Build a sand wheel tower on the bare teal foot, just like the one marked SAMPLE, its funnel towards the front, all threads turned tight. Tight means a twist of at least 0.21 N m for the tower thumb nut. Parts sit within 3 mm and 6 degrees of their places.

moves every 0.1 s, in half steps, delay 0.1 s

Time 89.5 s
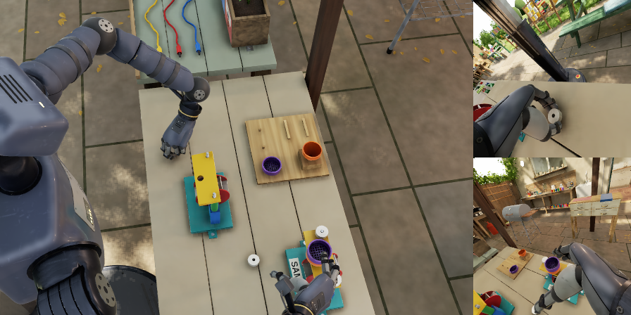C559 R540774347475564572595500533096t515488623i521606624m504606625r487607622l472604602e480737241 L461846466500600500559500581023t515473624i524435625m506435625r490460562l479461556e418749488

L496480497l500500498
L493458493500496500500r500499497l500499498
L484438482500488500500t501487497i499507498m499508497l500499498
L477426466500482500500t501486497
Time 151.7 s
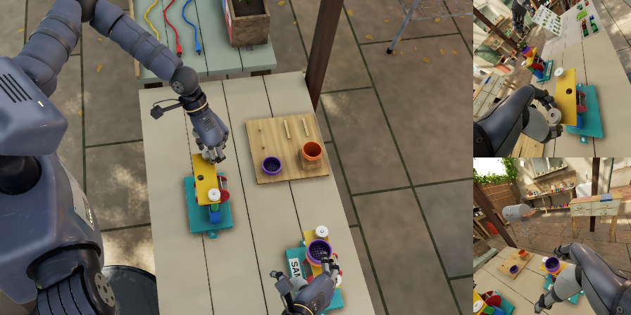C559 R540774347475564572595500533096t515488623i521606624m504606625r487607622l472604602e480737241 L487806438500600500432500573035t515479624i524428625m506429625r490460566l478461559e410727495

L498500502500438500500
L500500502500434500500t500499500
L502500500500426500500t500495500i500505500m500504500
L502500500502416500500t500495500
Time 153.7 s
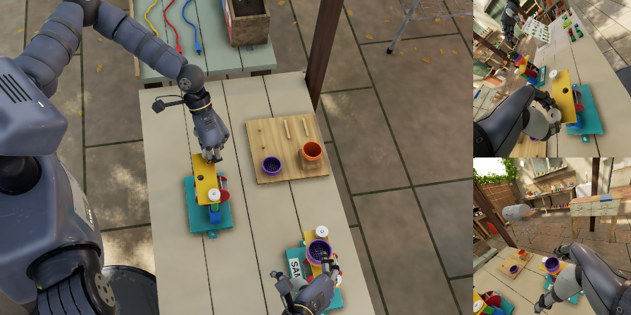C559 R540774347475564572595500533096t515488623i521606624m504606625r487607622l472604602e480737241 L487806438500600501456500590022t515472624i524435625m506435625r490459558l479460552e413731494

L498498498500604500500
L498498498500606500500
L498500498500606500500r499498499l500499499e587506456
L498500498502606500500
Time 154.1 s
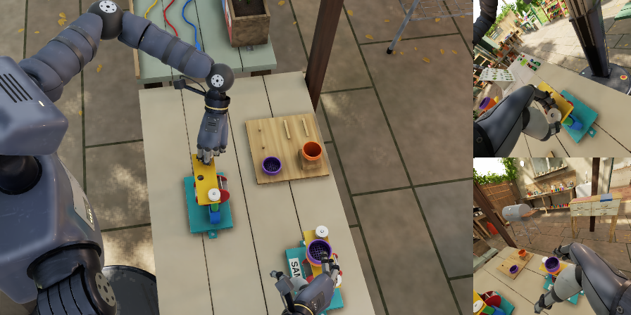C559 R540774347475564572595500533096t515488623i521606624m504606625r487607622l472604602e480737241 L487806438501600499528501596022t515472624i524435625m506435625r490458556l479459551e427736488

L498498498502606500500e580486451
L498498498502606502500
L498500500504608501500e559482454
L498500500502608500500
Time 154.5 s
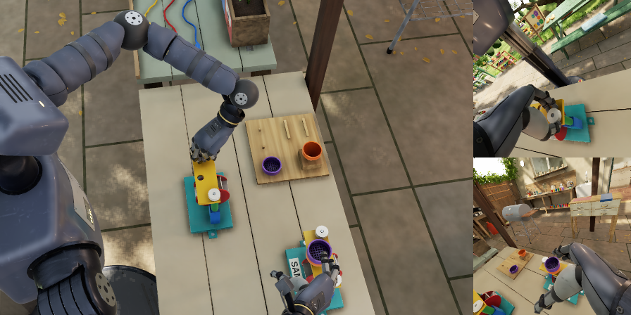C559 R540774347475564572595500533096t515488623i521606624m504606625r487607622l472604602e480737241 L487806438501600498587500549022t515472624i524435625m506435625r490457556l478458550e443734478

L498498500502606500500t500487497i499507498m500505498e539482465
L498498500502606500500t500497500i500502500m500501500
L498498500504580501500t500501500i500499500m500499500
L498500500504502501500t500502500i500498500m500498500e502496498
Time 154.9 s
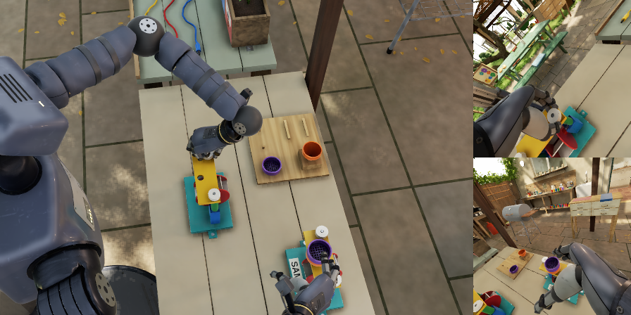C559 R540774347475564572595500533096t515488623i521606624m504606625r487607622l472604602e480737241 L487806438500600498596499473023t515473625i524435626m506435625r490457556l478458550e452730471

L498500500502432500500t499503500i500497500m500496500e486512512
L500500502500402500500t500504500i500495500m500495500r500501501l500500501
L498500502500396500500m500496500r500502504l500501503e463514533
L498502502500396502500m500497500r500501503l501503504
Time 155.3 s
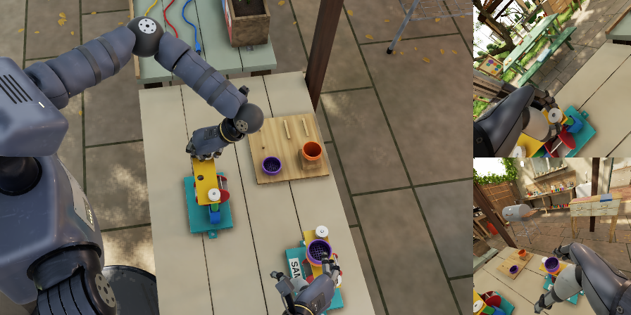C559 R540774347475564573595500533096t515488623i521606624m504606625r487607622l472604602e479736241 L487806437500600500600500503031t515477625i524431626m506431625r490457556l478458551e450732472

L500498500500396500500r500502506l500501504
L500500498500396500500r500500504l501500502e435506547
L498500500498396500500r500500504l501500502
L498500500498396500500r500500502l501500502e423496548
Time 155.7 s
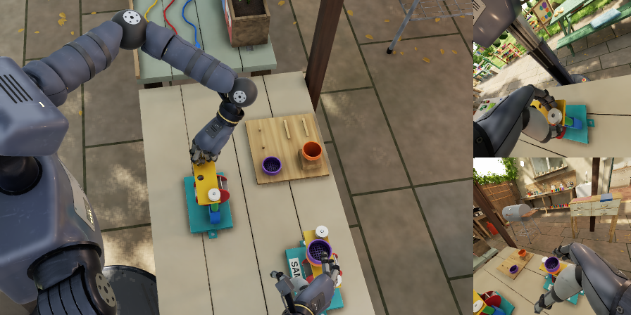C559 R540774347475564572595500533096t515488623i521606624m504606625r487607622l472604602e480737241 L487806437500600500569500572035t515479625i524428626m506428625r490459562l478460555e439735481

L500500500500396500500r500500502
L500500500500396498500r500500502l500500502
L500500500500398498500e419488533
L498500500500404498500r500501501l500500502
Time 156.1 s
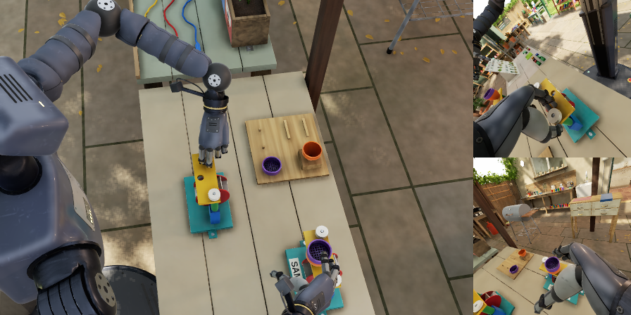C559 R540774347475564572594500533096t515488623i521606624m504606625r487607622l472604602e480737241 L487806437499600500498500600036t515479625i524428626m506428625r490459564l479460558e422734490

L498498500500414498500r500501501
L500498498500426500500l501500501e466474511
L500500498498436500500
L500500498498440500500
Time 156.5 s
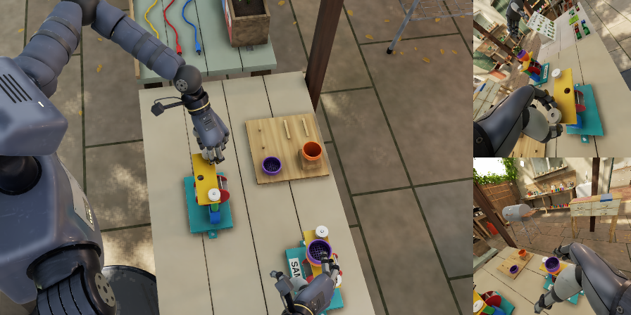C559 R540774347475564572594500533096t515488623i521606624m504606625r487607622l472604602e480737241 L487806438500600500438500578036t515479625i524428626m506428625r490460566l478461559e410729494

L498500498500442500500
L498500500500438500500e480530501
L500500502500432500500t500495500i499504500m500503500
L502500502500422500500t500494500i499506500m500505500
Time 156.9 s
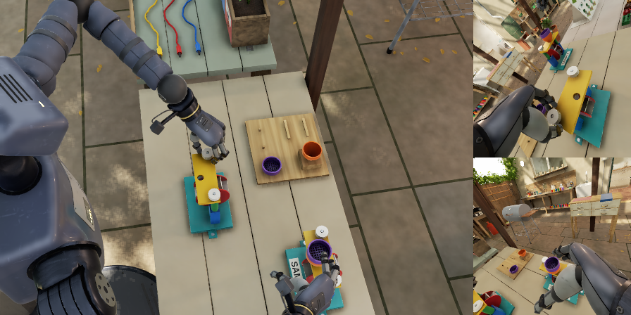C559 R540774347475564572595500533096t515488623i521606624m504606625r487607622l472604602e480737241 L487806437500600500410500544036t515479625i524428626m506428625r490460566l479461560e406730495

L504498501500412500500t500494500i500506500
L504500501500402500500t500497500i500506500m500505500
L502500500500402500500t500500499m500505500e562546473
L502498500502434500500t500495499m500501500
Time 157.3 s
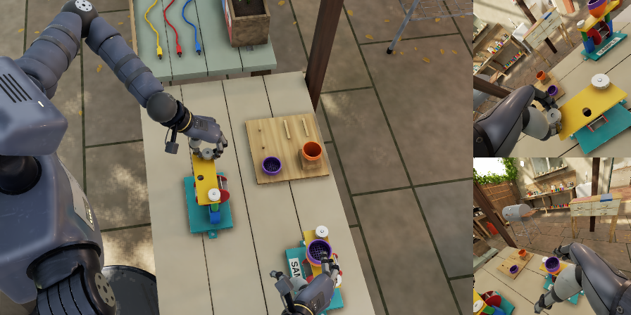C559 R540774347475564572595500533096t515488623i521606624m504606625r487607622l472604602e480737241 L487806438500600499402499482026t515474625i524435626m506433625r490460566l479461560e410741493

L500500502502474500500t501487497i499505498m500504498r500500498l500500498
Lt502480494i499507497m500507496r500500497
Lt503482495i499506498m500506497r500500497l501500497
L500500502500504500500t502481495i499508498m500508497r500500497
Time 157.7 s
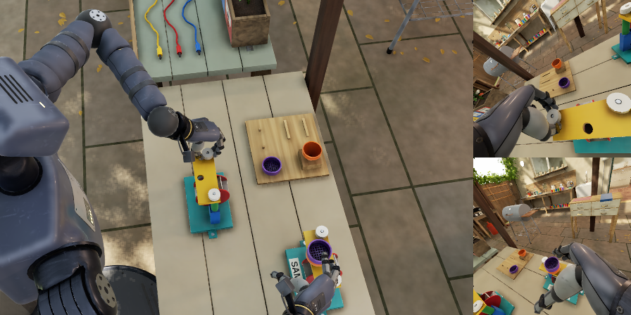C559 R540774347475564572595500533096t515488623i521606624m504606625r487607622l472604602e480737241 L487806437500600499411500454023t515473624i524436625m506434625r490460564l479460558e416745490

L502500502500538500500t502480494i498510497m500510496r500500497l501500498
L502500502502578500500r500500497l500500498
L500500502502594500500m499509497r500500497l500500498
L500500500500592500500t500480494m499508497l500500498e467448518
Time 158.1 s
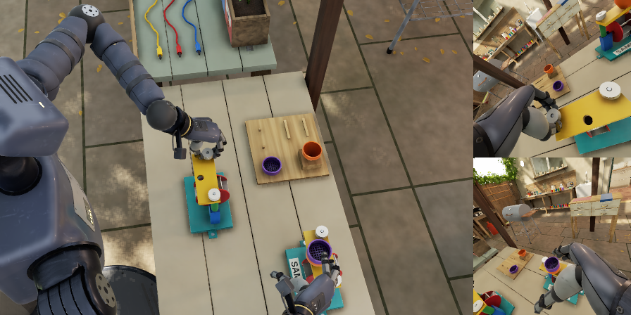C559 R540774347475564572595500533096t515488623i521606624m504606625r487607622l472604602e480737241 L487806437500600500402500480022t516472624i524437625m506435625r490460561l479460555e410741492

L500500500498584500500r500499497l500499498
L502500500498574500500
L502500500498566498500
L502500500498562498500t499480494r500499499l500499498
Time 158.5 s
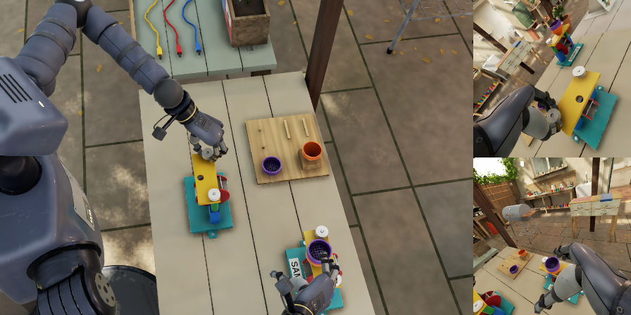C559 R540774347475564572595500533096t515488623i521606624m504606625r487607622l472604602e480737241 L487806437499600500409499541021t517472624i524437625m505435625r490460558l478460553e406731495

L502500500500562500500
L502500500500562500500
L502500500500568500500t498481494i499509497r499499499e519532493
L502500500498580498500
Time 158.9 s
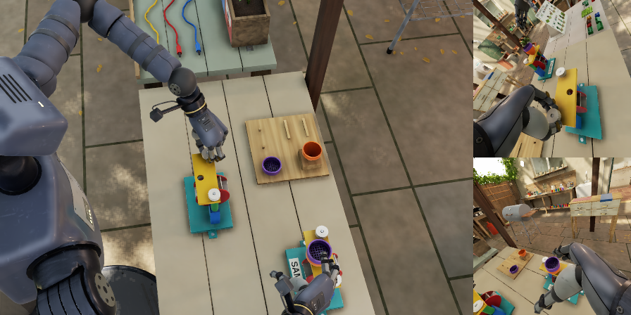C559 R540774347475564572595500533096t515488623i521606624m504606625r487607622l472604602e480737241 L487806437499600500436499577021t517472624i524437625m505435625r490459557l478459551e410728494

L502500500498592500500
L502500498500600500500
L502500498500604500500e581510467
L502500498500606500500
